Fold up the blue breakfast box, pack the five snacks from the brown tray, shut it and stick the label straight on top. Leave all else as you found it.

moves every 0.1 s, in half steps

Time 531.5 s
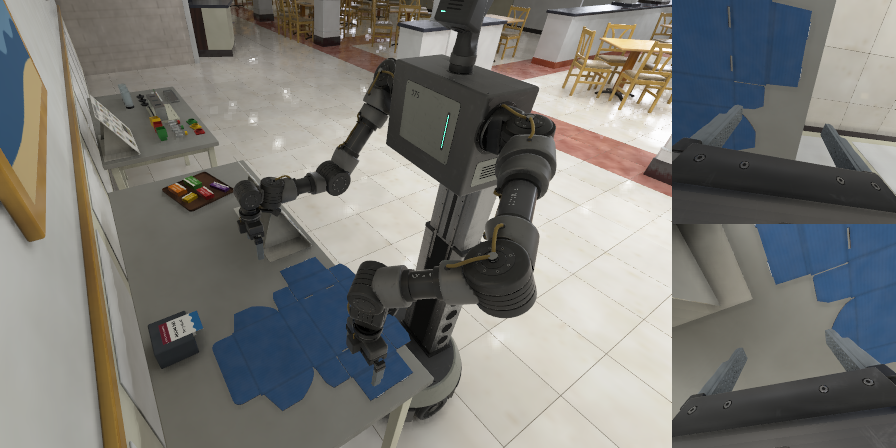C538 R439707481500600500546500411110e504660522 L525705373500600500546500411110e573605352

hold
B496500503
B486500512
B472499524
R508494500 L509496502 B459499537
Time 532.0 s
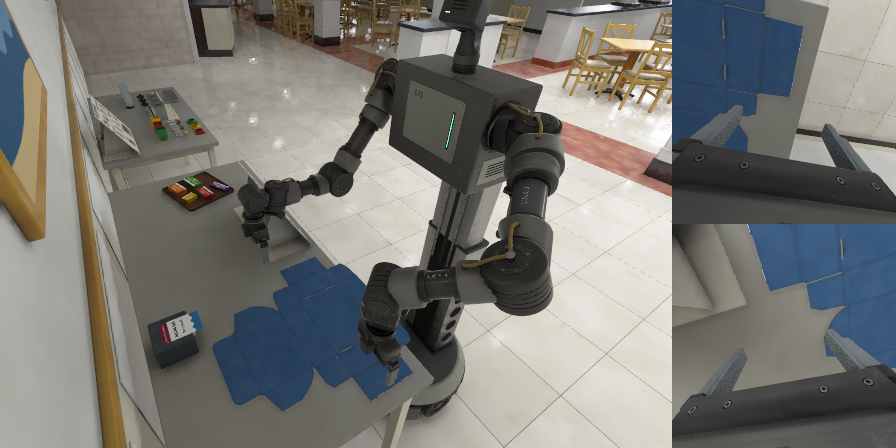C538 R445708477501600500550500414110e509660522 L537706373501600500550500414110e583605354

L515494502 B449498545
B441497552
L507496502 B436497556
B436497554
R496502501 B440497551
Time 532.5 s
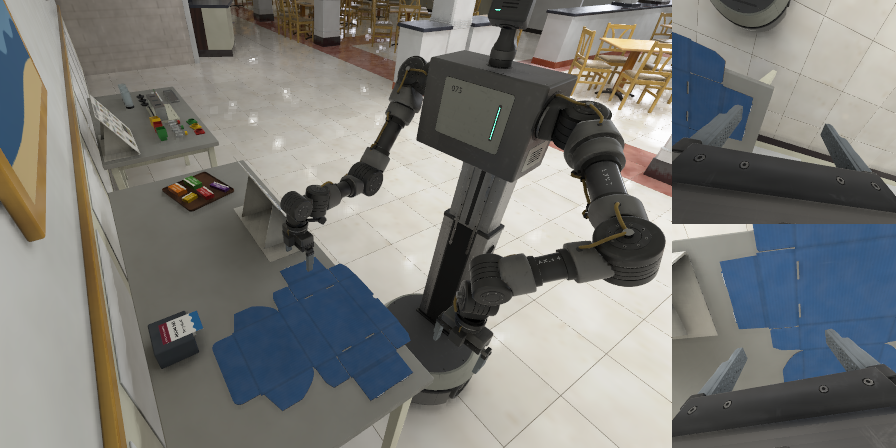C538 R481707466500600500566500425110e532660521 L591705382500600500566500425110e636605370

B445497548
B455498538
B467499527
R496502499 L494502500 B481499515
R490506501 B495500508
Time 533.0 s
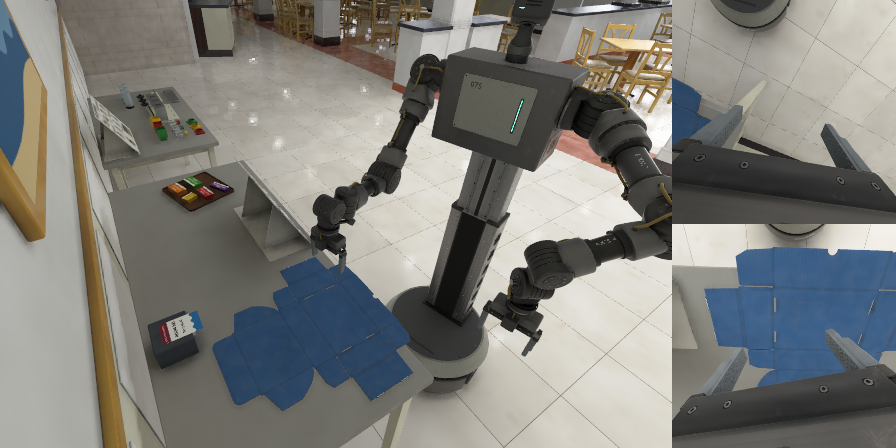C538 R502706463499600500574500432110e548660523 L620705392499600500574500432110e671605387

L489504497 B510500514
R493506496 B523500531
L500504494 B534501549
R506500490 L506504492 B542502563
R506500492 B548503571
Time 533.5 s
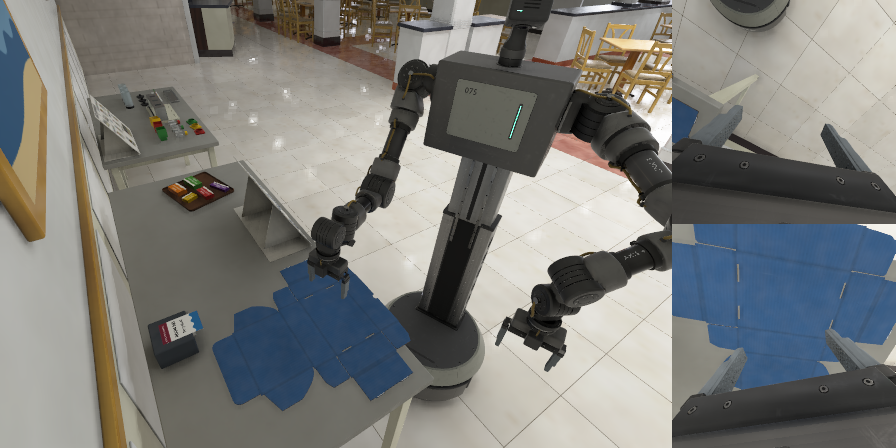C538 R503707431500600500583500444110e542660502 L631705377500600500583500444110e681605382

B550503572
B549503569
B544503562
B537502553
B526501537
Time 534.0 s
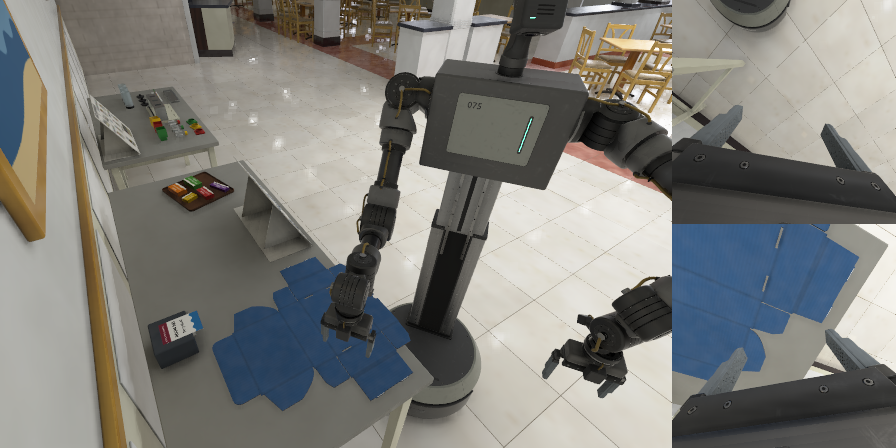C538 R517708383500600500593500464110e539659461 L653705360500600500593500464110e702605376

R502496506 B514501520
R498496509 L498496507 B509500501
B516500482
L492496502 B530499465
R490508494 L489504491 B544499452
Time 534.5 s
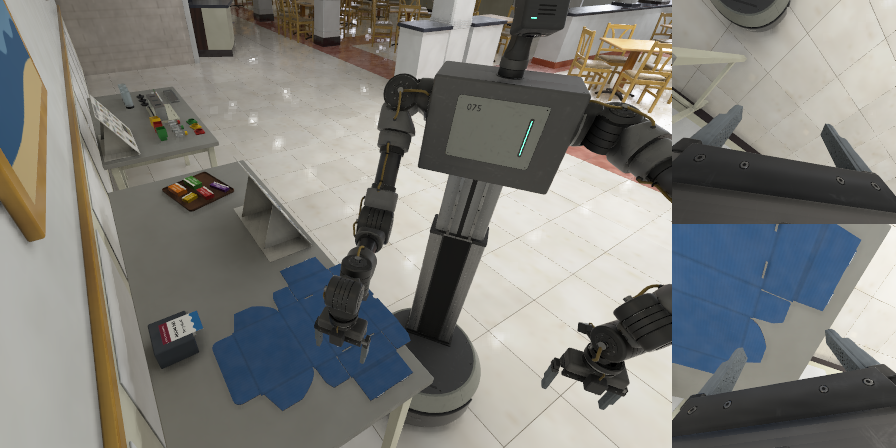C538 R508706381499600499591500459110e535660453 L643704351499600499591500459110e697605366

B553498443
R493508491 B557497438
B555497439
B548498448
B536499462
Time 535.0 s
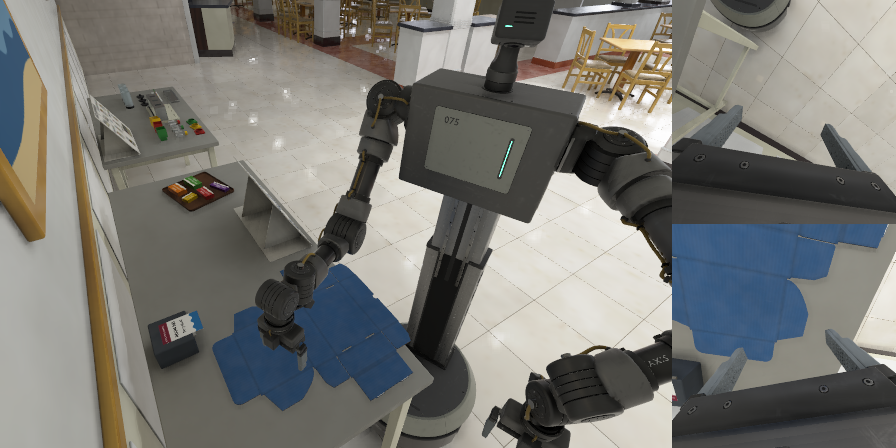C538 R472708380500600500581500442110e515660447 L599705323500600500581500442110e655605329

R505494505 B522499476
B507500488
R510494499 L511498503 B496500485
R507494504 L508496506 B489500470
L500494506 B485500452
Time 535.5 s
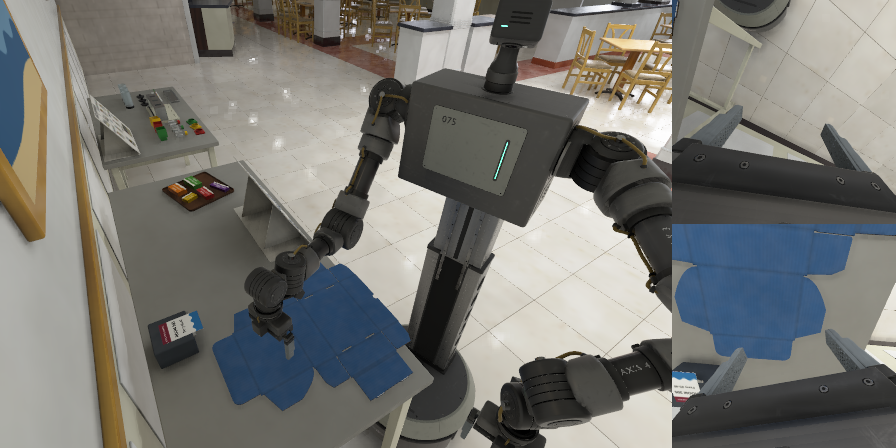C538 R467707388500600500577500437110e511660452 L589705323500600500577500437110e641605323

R492500508 B481501439
B479501431
L496500501 B478501431
B479501436
B482501445
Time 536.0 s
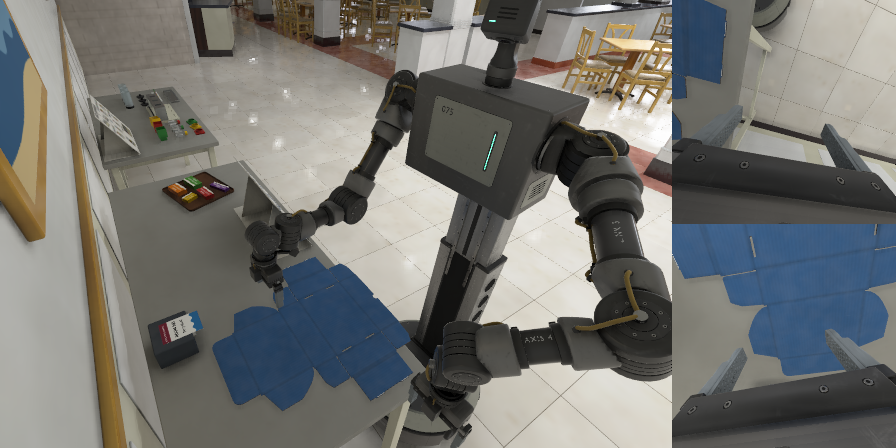C538 R459707434500600500559500419110e517660481 L560705340500600500559500419110e613605326

L504500499 B487500458
R499502496 B492500475
L499502496
R500502492 L503502495
hold
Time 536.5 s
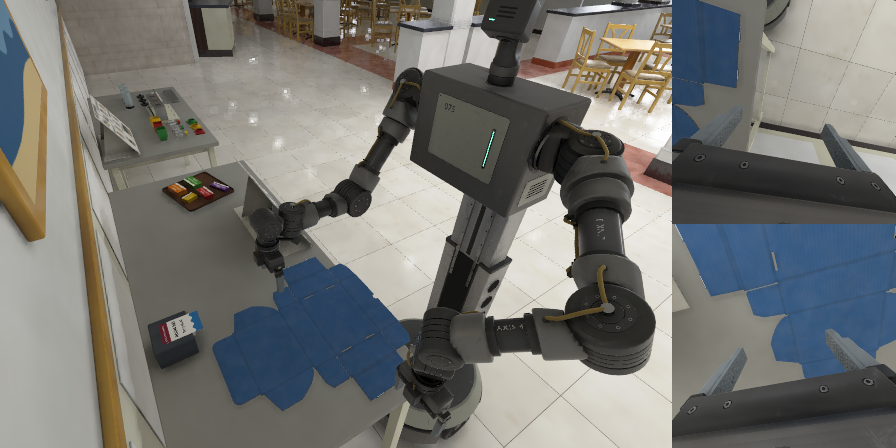C538 R459707445500600500554500416110e521660491 L554705345500600500554500416110e604605328

hold
hold
hold
hold
hold
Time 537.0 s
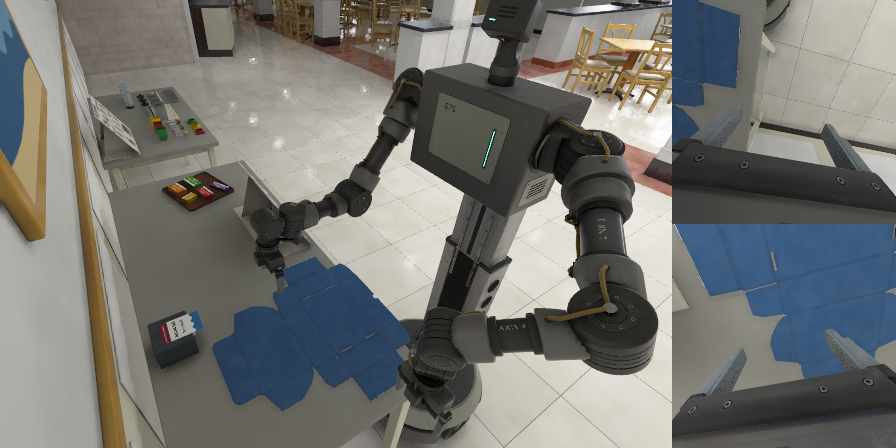C538 R459707445500600500554500416110e521660491 L555705345500600500554500416110e604605328

hold
hold
hold
hold
R494496500499498504500
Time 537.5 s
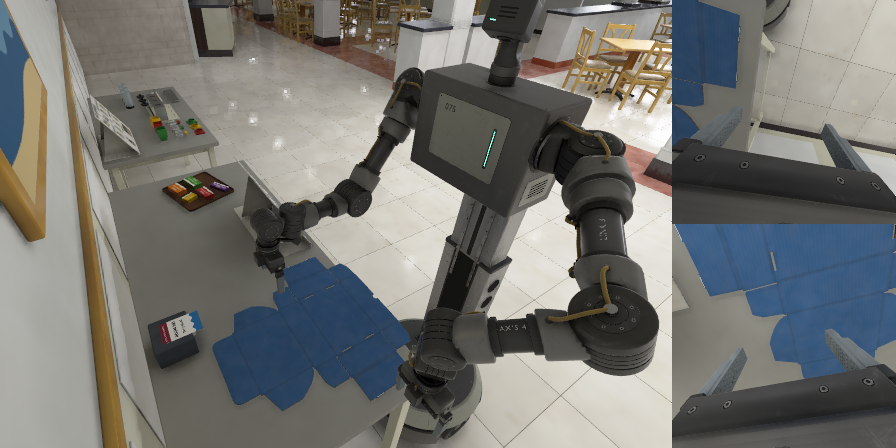C538 R459707444500600500554500416110e521660491 L555705345500600500554500416110e604605328

R482490497497492513500
R470482490497486526500
R464470481496478536500
R459454470494466547500
R458434453492454554500
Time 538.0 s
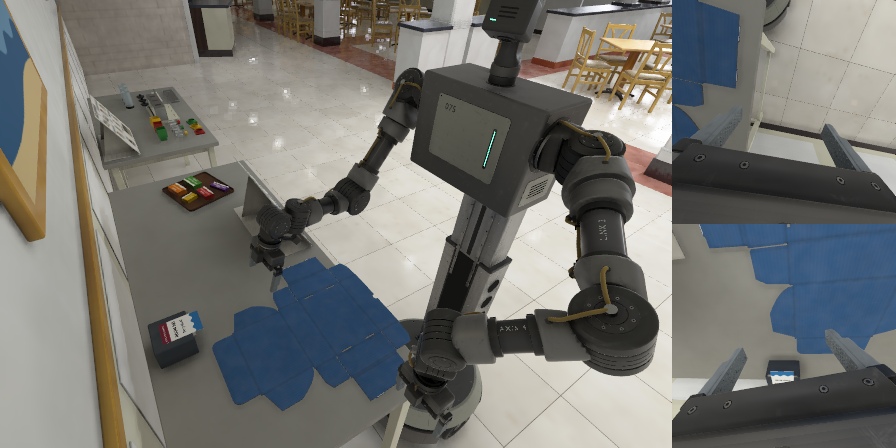C538 R451700440473596494567514427110e520661496 L555705345500600500554500416110e604605328

R465416435495442557500
R478402419502432560500
R495394408509422562500e443472534
R516400406515414560500e435464536
R543418414522408558500e433458537
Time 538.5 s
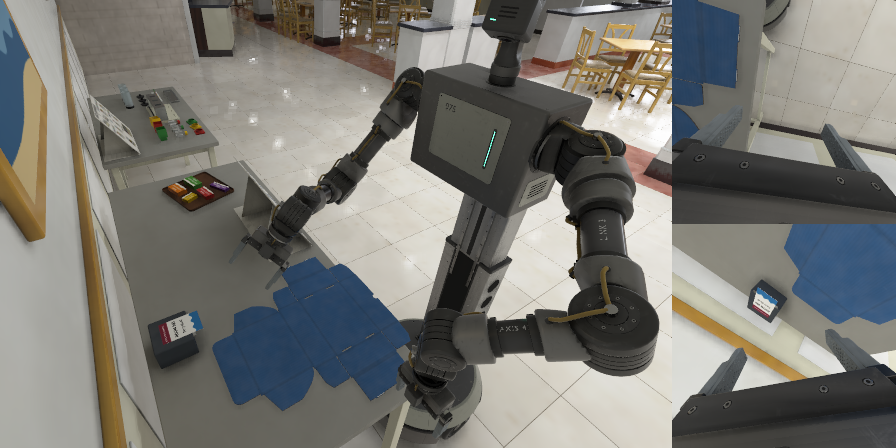C538 R449676419440574470580556479110e509657505 L555705345500600500554500416110e604605328

R571444425528404557500e436456538
R593474445533402553500e439454544
R610508472540400547500e440450547
R622542506546400539500e443446551
R622572543552404531500e448446554
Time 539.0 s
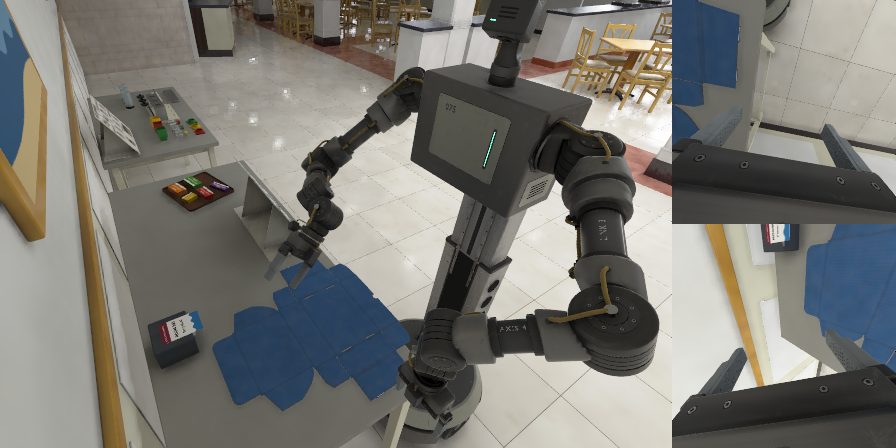C538 R474676411449565444537576554110e494645516 L555705345500600500554500416110e604605328

R616592582556408524500e453444556
R607602618559414517500e458444557
R594602646559424511500e462444556
R582598668559430504500e467446555
R568586680558438499500e473448551
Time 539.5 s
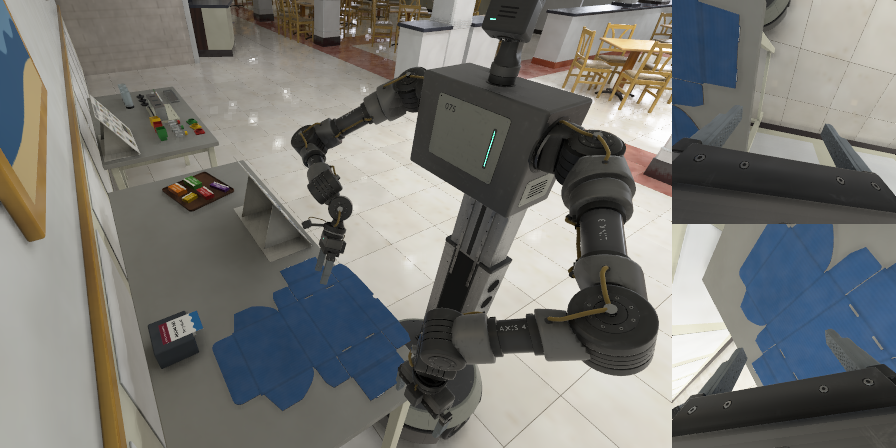C538 R498700443477586455478540589110e484632530 L555705345500600500554500416110e604605328

R558570681555446495500e478452548
R547552670548456495500e482456540
R539536655542464493500e489462534
R530524633535472492500e490468530
R520514604529480494500e493480521
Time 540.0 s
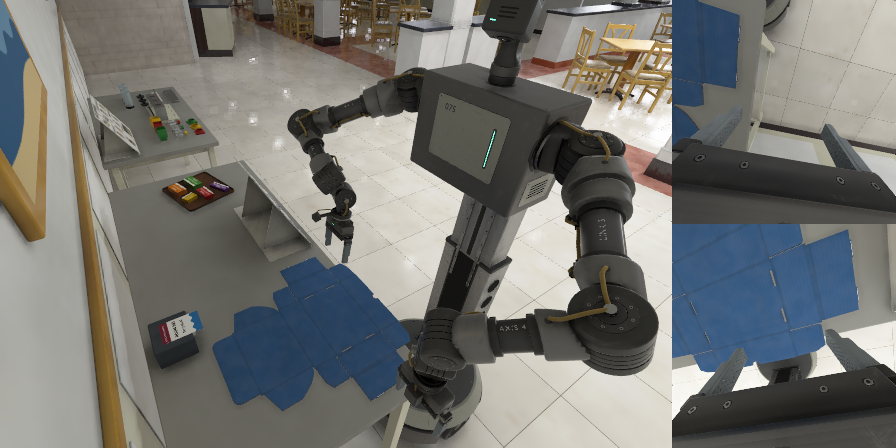C538 R509710481492598483450511586110e481622541 L555705345500600500554500416110e604605328

R513508571520486497500e494484510
R507504540512494497500e497492505
hold
R499500502502500499500
hold
hold
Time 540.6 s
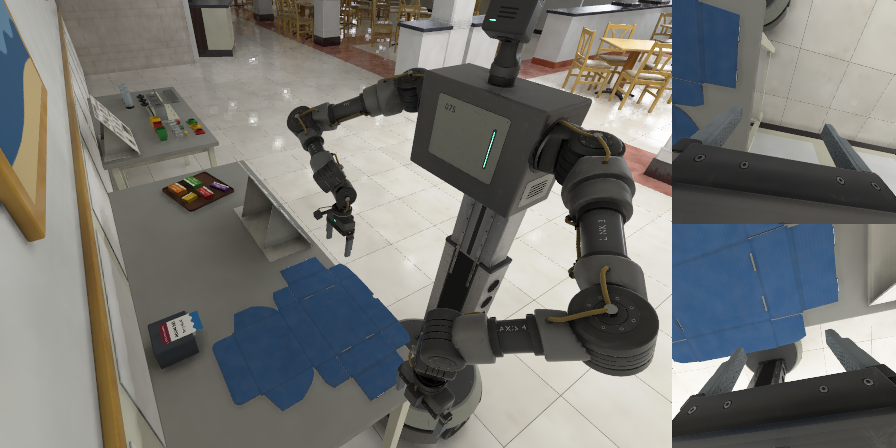C538 R510711489494599490447505584110e480620543 L555705345500600500554500416110e604605328

hold
R499504498 L500506500
R499518498e499518498 L500518500e500518500
R500536500e499536498 L500536500e500536500
R501552502e500552500 L502552499e500552500
R500560500e502556501 L500560500e501556502
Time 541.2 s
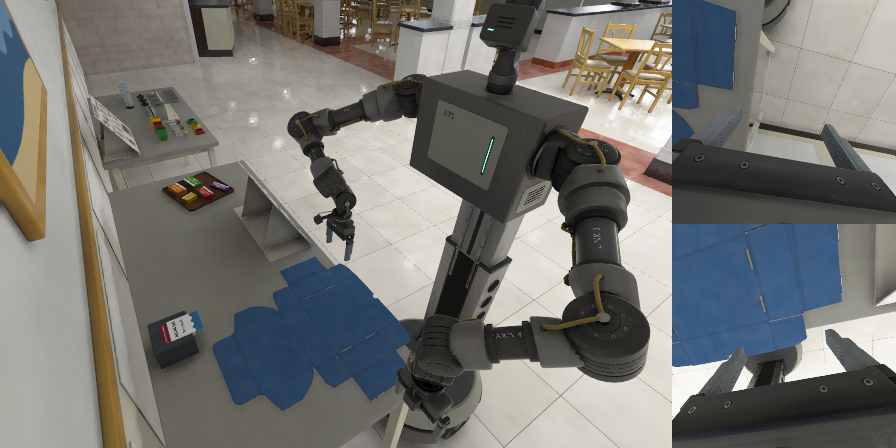C538 R510717489494599490447505584110e480626543 L555711345500600500554500416110e604611328

R500556500e502554501 L500556500e499554502
R500552500e502550501 L500552500e498550501
R500544500e500546500 L500544500e500546500
R500544500e500546500 L502544501e502546499
R502534499e497540497 L501536502e501540498
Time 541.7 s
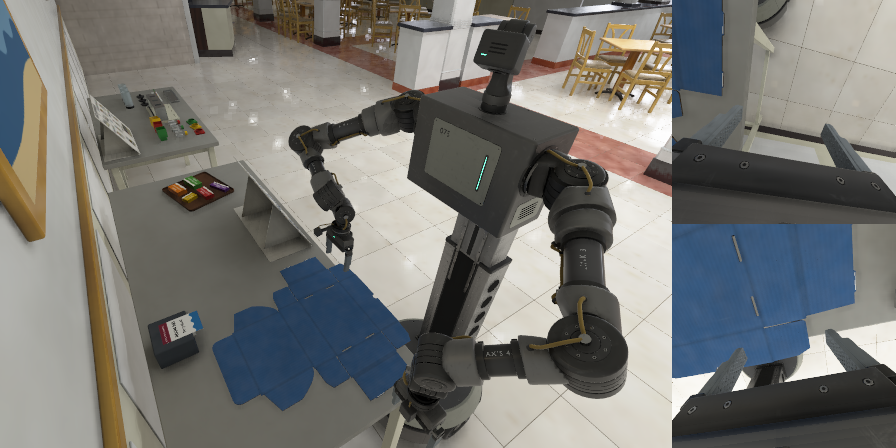C538 R510730489494599490447505584110e480639543 L555724345500600500554500416110e604623328

R500520500e497524497 L500520500e501524498
hold
hold
hold
hold
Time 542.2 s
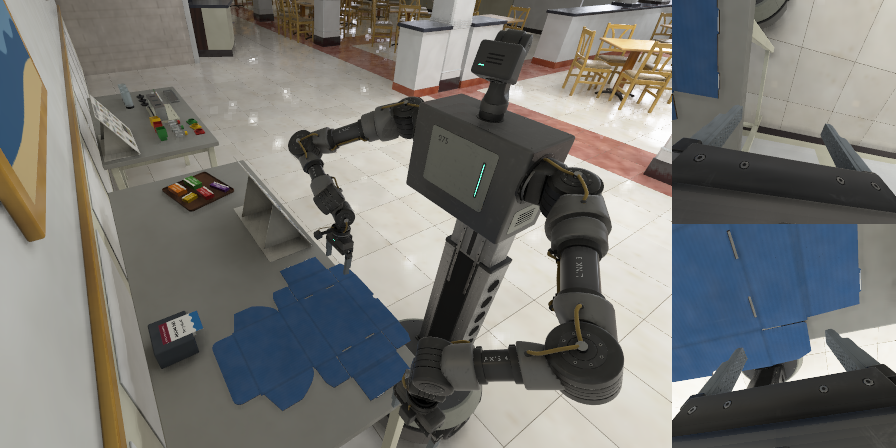C538 R510732489494599490447505584110e480642543 L555726345500600500554500416110e604626328

hold
R499500498500500500480 L500504523499528498500
L503504547499558498497
L503504563499576498500
L502504562499576498495
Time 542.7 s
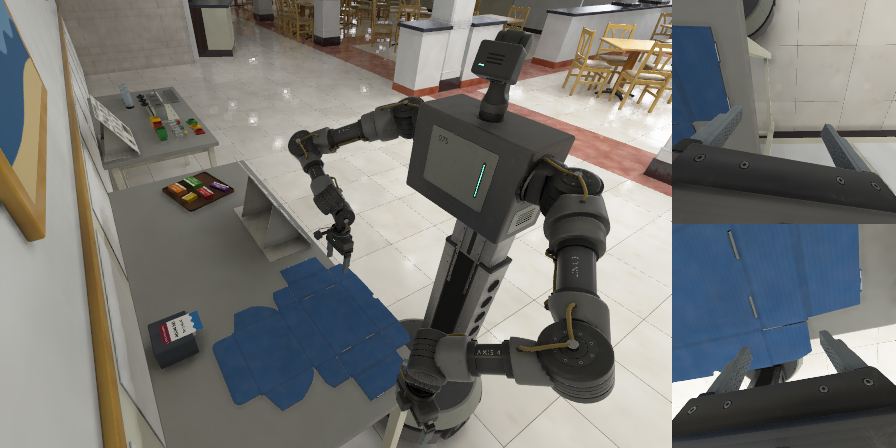C538 R510732489494599490447505584090e480642543 L555727352501600500526499403107e601627329

L500506562499578496500e459500517
L502506560499576496500e455494519
L500506562499578498500e456498520
L500506562499576498497
L500504562498576499500
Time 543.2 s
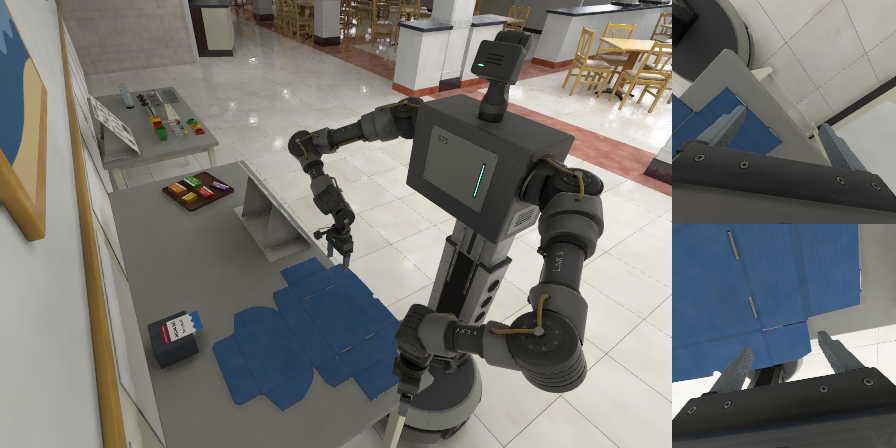C538 R510732489494599490447505584090e480642543 L555729367502600498461499408102e591627334

L502504560498576499500
L500504560498576499500
L500506562498576499496
L500506562496576499500e450504537
L500506562496576499500e449502539
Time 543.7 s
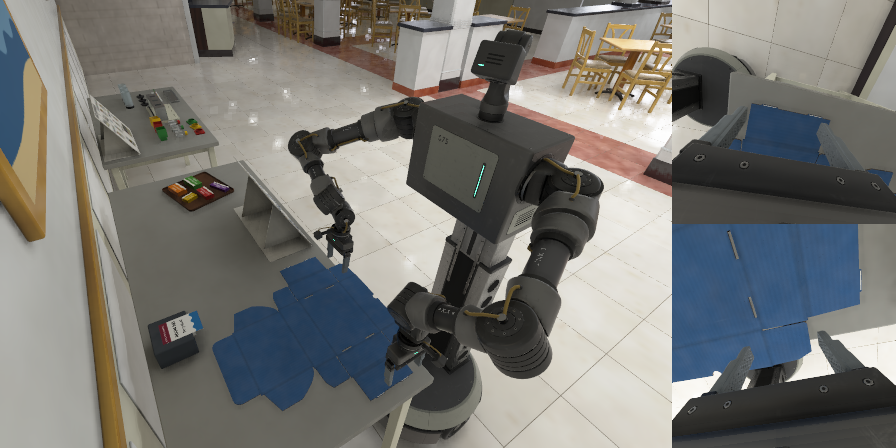C538 R510732489494599490447505584090e480642543 L555730382500600494413497451098e581629341

L500504560498576501500e454500537
L499504563498576501497
R502500499 L499504563498576501500
L500506562498576501500
L500506562499576502500
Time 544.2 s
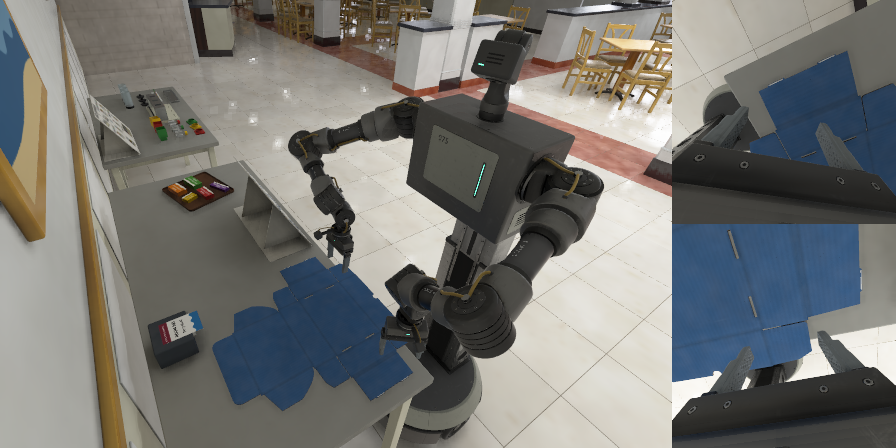C538 R510733489494599490447505584090e480642543 L555731397495600493401496514095e570630351

L500504562499576502497
L499504563499576502500
L499506565499578502500e464506549
L500506566499578502500
L500504560499572502500
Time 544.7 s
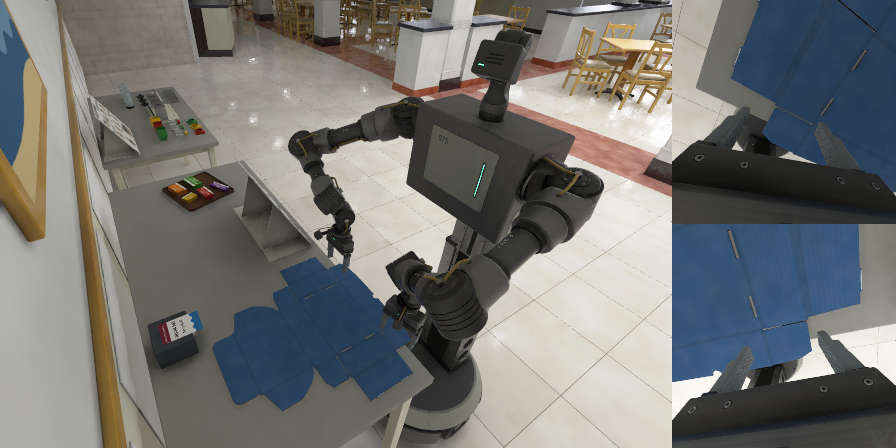C538 R510733489494599490447505584090e480642543 L555732413490599496430495571092e562632362

L500502539501548502500
R500500500 L500502516501520502497
L500500500500502500497
hold
hold
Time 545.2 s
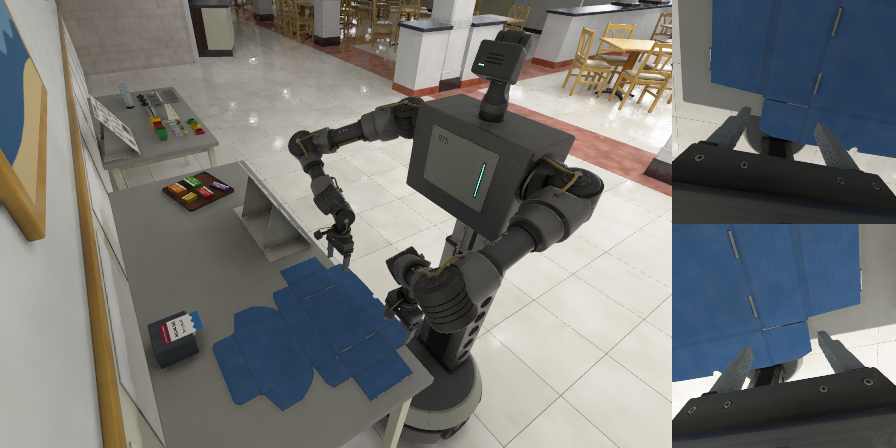C538 R510733489494599490447505584090e480642543 L555733418489599499447495584089e560633365

hold
hold
hold
R505520503 L505522505
R506542507 L508544508
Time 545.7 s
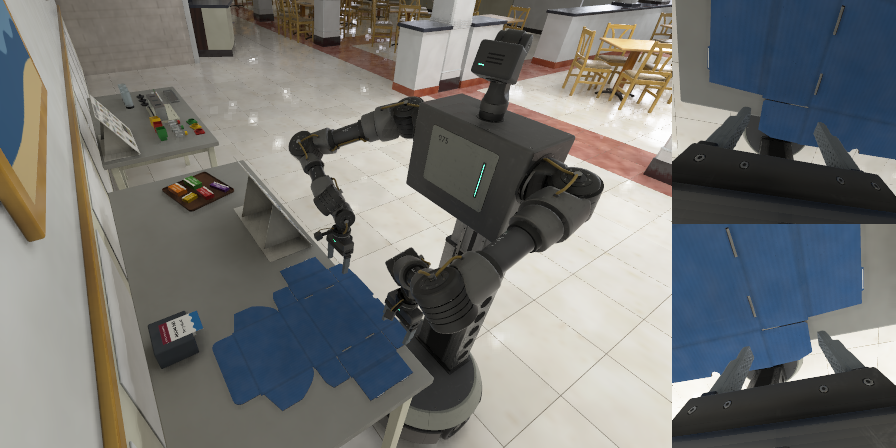C538 R511735489494599490447505584090e480642543 L556735418489599499446495584089e560634365

R506556507 L507556509
R502554501 L501554504e523548500
R502544499 L501544502e526546495
R502530499 L502532499e525538493
R500516500
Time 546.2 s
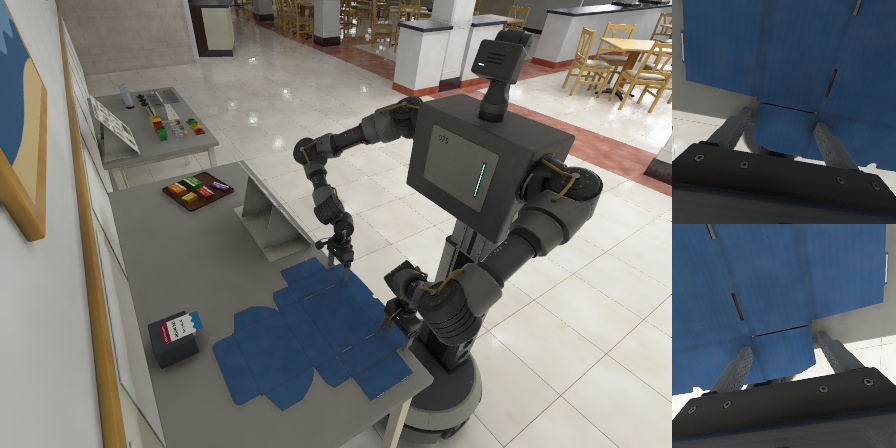C538 R511745489493599490447504584090e484649545 L556745419489599498446496584088e564644366

hold
L500510500502500501503
hold
hold
L501510498
hold
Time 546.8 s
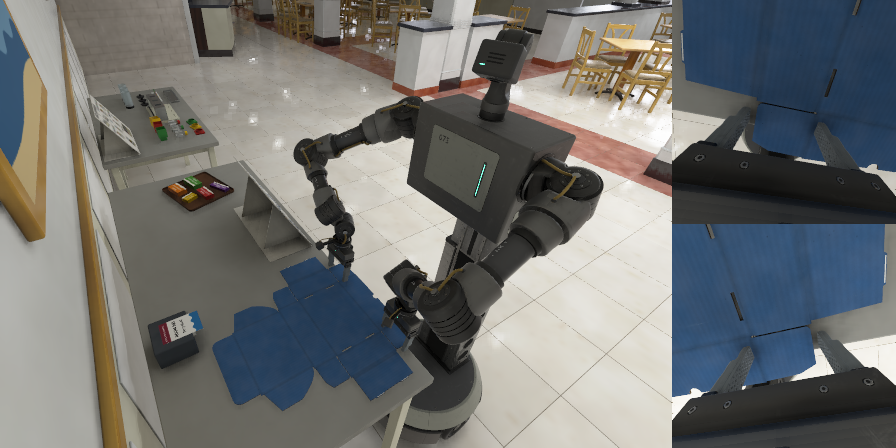C538 R511745489493599491447503584089e484649543 L556745419489599497446496584090e564645366

hold
R503506497 L500506500
R504502493 L499504504
R509502487 L494504510
R515502477 L491502513
R520500459 L496502495
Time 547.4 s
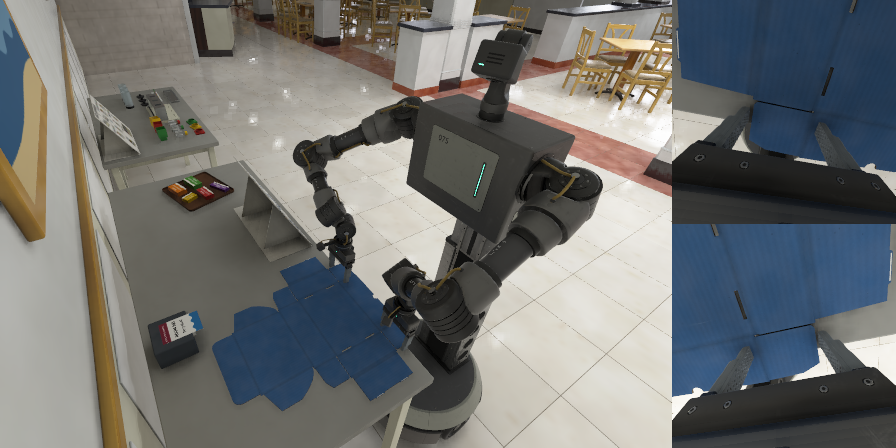C538 R512745488493599492447503585091e484650542 L555745420489599497446496584092e564645367

R520500445 L506502469
R521500434 L514502446
R524500427 L517502441
R525500425 L518502437
R524500427 L517502441
